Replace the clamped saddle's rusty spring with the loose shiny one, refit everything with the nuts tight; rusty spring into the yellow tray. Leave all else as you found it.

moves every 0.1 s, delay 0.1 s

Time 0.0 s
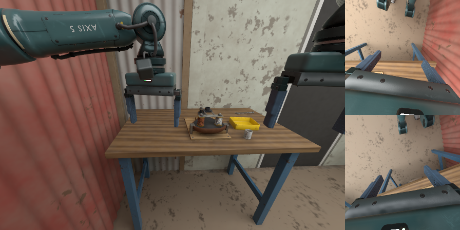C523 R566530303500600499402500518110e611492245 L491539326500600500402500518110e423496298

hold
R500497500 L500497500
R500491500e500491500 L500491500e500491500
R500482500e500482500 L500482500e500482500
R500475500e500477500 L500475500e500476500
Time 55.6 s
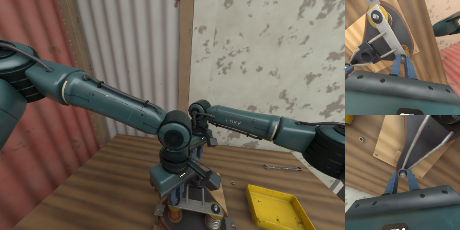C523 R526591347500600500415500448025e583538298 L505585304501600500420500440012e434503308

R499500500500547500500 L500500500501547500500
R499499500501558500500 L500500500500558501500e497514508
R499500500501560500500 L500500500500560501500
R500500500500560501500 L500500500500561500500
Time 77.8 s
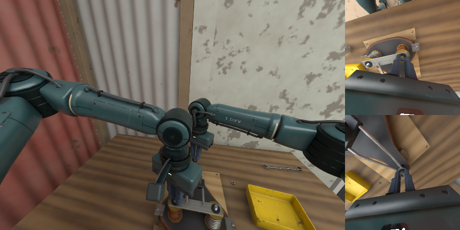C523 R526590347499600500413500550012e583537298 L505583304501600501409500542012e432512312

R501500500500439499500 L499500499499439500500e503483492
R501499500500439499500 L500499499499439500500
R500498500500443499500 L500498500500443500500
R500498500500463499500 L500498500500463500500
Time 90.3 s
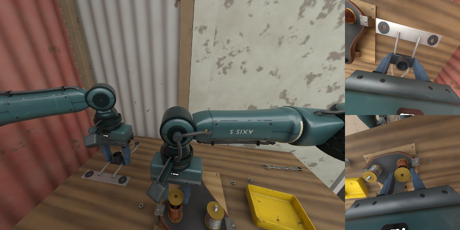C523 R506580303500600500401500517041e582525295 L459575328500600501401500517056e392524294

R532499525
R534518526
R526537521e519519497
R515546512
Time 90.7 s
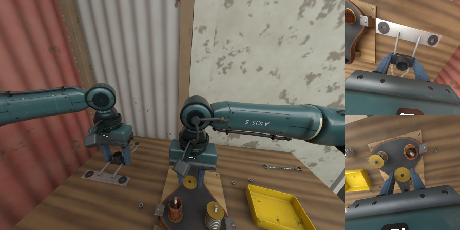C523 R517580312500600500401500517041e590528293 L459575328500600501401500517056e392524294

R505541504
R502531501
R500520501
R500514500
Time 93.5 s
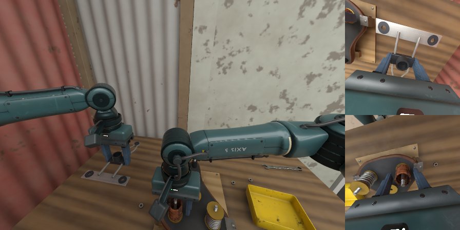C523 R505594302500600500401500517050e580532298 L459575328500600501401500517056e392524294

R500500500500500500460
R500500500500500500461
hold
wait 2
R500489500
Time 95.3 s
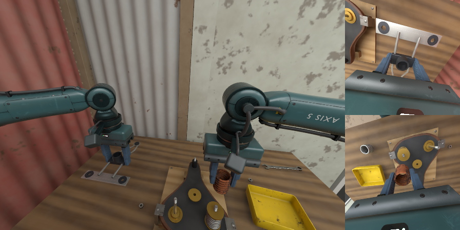C523 R542571306499600500401499517039e611527279 L459575328500600500401500517056e392524294

R564502507e538512463
R563506507e534513462
R563511506
R560519506
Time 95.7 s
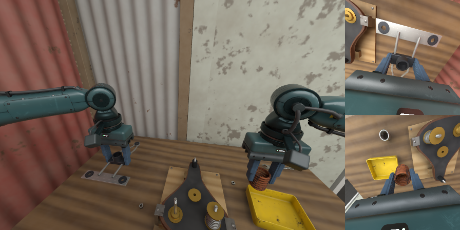C523 R564573309499600500401499517039e623531267 L459575328500600501401500517056e392524294

R556527506
R547538505
R535545504
R521542503
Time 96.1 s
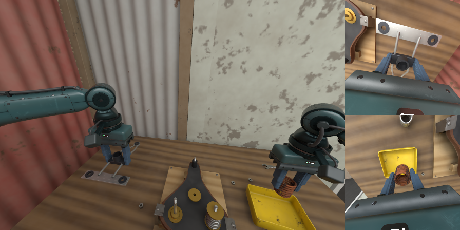C523 R587588312499600500401499517039e633541252 L459575328500600501401500517056e392524294

R509531501500500499500
R502516500
R499505500
hold
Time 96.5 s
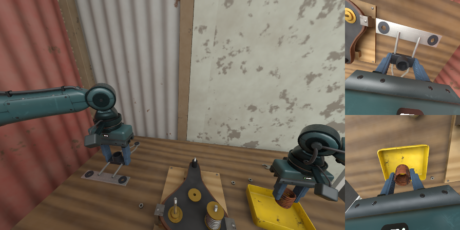C523 R590597312500600500401500517039e633544251 L459575328500600501401500517056e392524294

hold
R500511500
R500522500e500504500
R500528499e500505500
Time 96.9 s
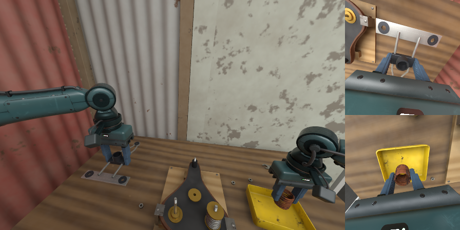C523 R589601312500600500401500517039e633545251 L459575328500600501402500517056e392524294

R500526499
R500521499
R500514500
R500507501
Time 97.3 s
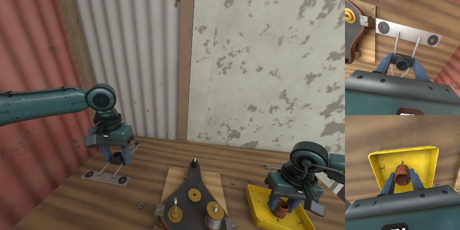C523 R589610312500600500401500517039e633548251 L459575328500600500401500517056e392524294

R500502500
hold
hold
R500501500500500500516
hold
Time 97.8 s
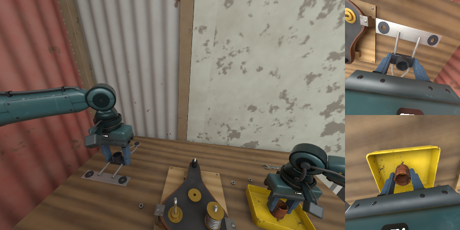C523 R589611312500600500401500517044e633548251 L459575328500600501401500517056e392524294

hold
hold
R500493500
R500480500
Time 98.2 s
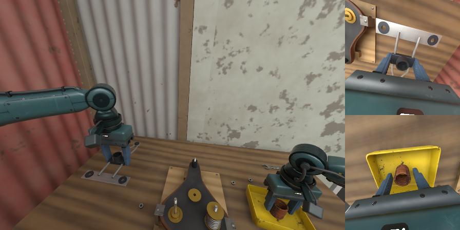C523 R589610312500600500401500517055e633548251 L459575328500600500401500517056e392524294

R496468494499501500521
R490461484498501500500
R481466470497500501500
R472478456496500501500
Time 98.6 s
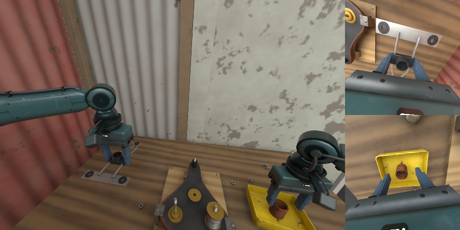C523 R585596305500600498402500518075e634544249 L459575328500600500401500517056e392524294

R467492448495500501500e503494490
R465500445495500501500 Le500498499
R469506452496500501500
R477511465497500501500
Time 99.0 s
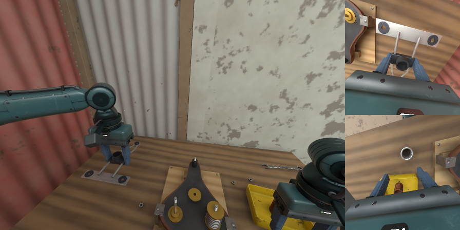C523 R572594284499600493402500518076e635542246 L459575328500600501401500517056e392523294

R487512479497500501500
R494507491
hold
hold
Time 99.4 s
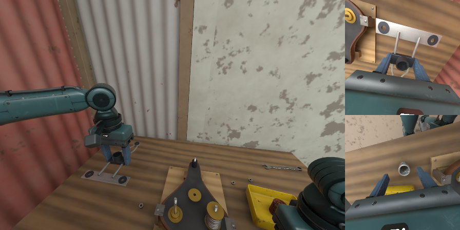C523 R569598279498599490402500517076e635543246 L459575328500600501402500517056e392523294

hold
R499510502
R498520503
R498526502
R500526501
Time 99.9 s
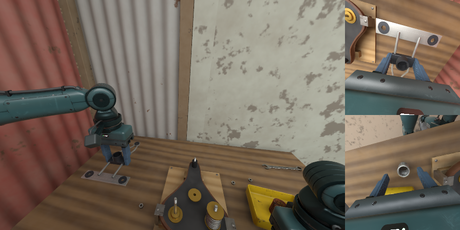C523 R568603280498599490402500518076e634546248 L459575328500600500401500517056e392523293

R500525500
R500521500
R500512500
R500504500501500500460
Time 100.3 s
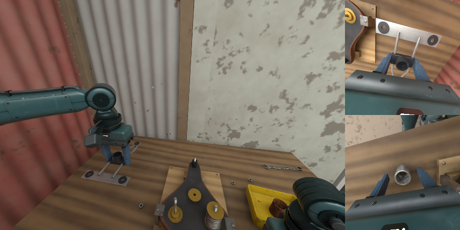C523 R568612280498599490402500518076e634549248 L459575328500600501401500517056e392523293

R500500500501500500460
R500500499500500500460
R500500500500500500460
R500500500500500500460
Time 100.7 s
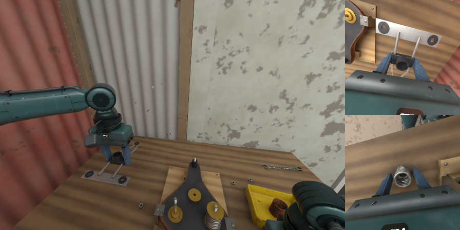C523 R568613280498600490402500518047e634549248 L459575328500600501401500517056e392523293

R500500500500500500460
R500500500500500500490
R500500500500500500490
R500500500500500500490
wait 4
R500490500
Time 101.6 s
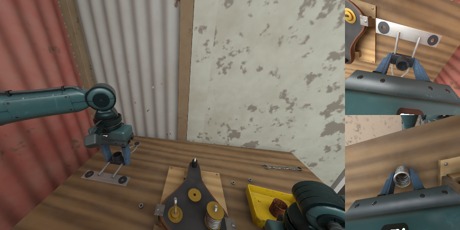C523 R568613280498600490402500518039e634549248 L459575328500600501401500517056e392523293

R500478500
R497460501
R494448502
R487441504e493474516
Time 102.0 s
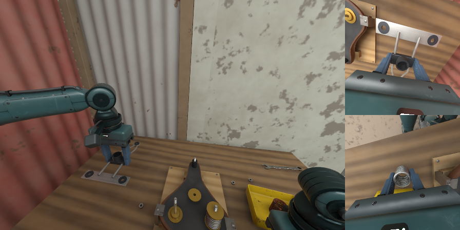C523 R567598280498600491402500518039e634544249 L459575328500600501401500517056e392523294

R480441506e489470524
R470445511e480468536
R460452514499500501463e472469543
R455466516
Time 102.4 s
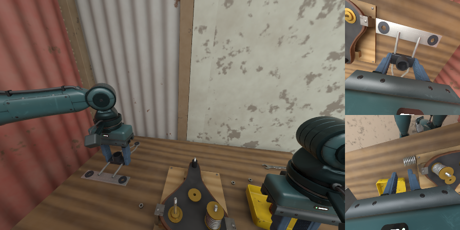C523 R556576284498600490402500517027e626531262 L459575328500600501401500517056e392523294

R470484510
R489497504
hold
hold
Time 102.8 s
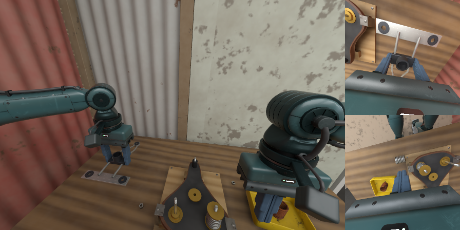C523 R548571287498599490402500517000e620528270 L459575328500600501402500517056e392523294

hold
R502505498497506501540
R504511496493514502540
R506517494489523504540
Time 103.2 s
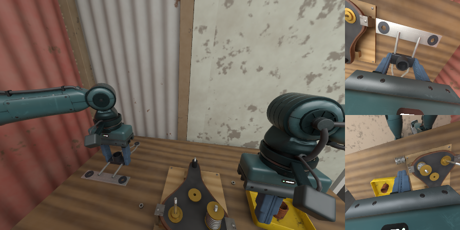C523 R549573286496599487403499523004e621528269 L459575328500600501401500517056e392523294

R507521492486529506540
R508524491485532508540
R507525492486532510540e522522468
R507524493487532512500e520518462
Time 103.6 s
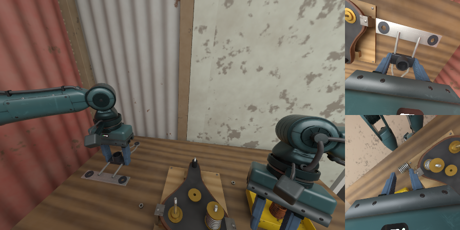C523 R552583283475593472424500565045e629539259 L459575328500600501401500517056e392523293

R506523494489533513500
R506523495490533514500
R507523496492532515500
R507523498494532516500
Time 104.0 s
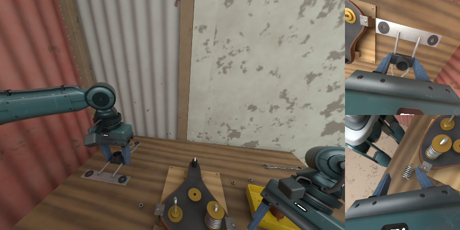C523 R554592281445581477462500593067e637546239 L459574328500600500401500517056e392523293

R507523498496533517500
R508523499498532517500
R509521500500530515500
R508516501502525512500
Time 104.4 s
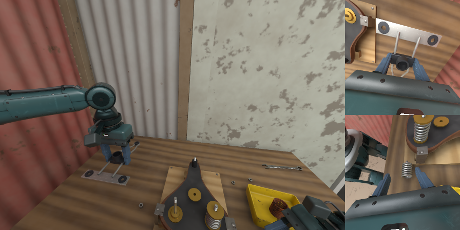C523 R556600281425566501502501600067e638548221 L459574328500600501401500517056e392523294

R505512500502518509500
R503507500501509505500
hold
R500500501500501500500
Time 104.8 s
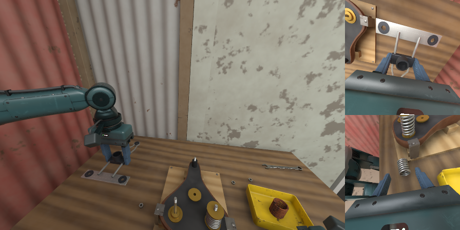C523 R558604281420557519524501597067e637547208 L459574328500600500401500517056e392523293

hold
hold
R496504501
R491508502
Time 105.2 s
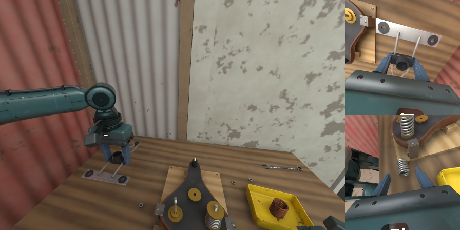C523 R558605281420557520525501597067e637547209 L459574328500600501401500517056e392523294

R487512503
R486512503
R487512504
R487512504
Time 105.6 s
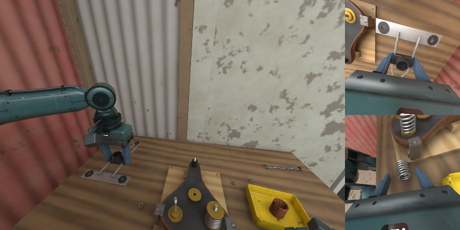C523 R553609282420557520524501597067e638549214 L459574328500600501401500517056e392523293

R488511504
R490510503
R494506501
R498502500501499500460
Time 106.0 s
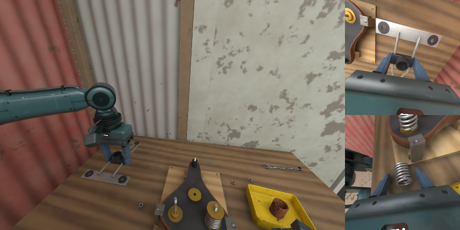C523 R548614284420557520524501597066e638552221 L459574328500600501401500517056e392523293

R499500500501499500460
R499500500500500500460
R500500501500501500460
R500500500500500500460
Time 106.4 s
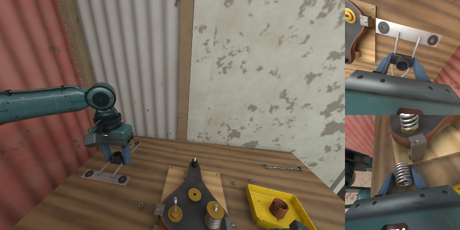C523 R548613284420557520524500597039e638552221 L459574328500600500401500517056e392523293

R500500500500500500461
hold
hold
R500489500
R500478500
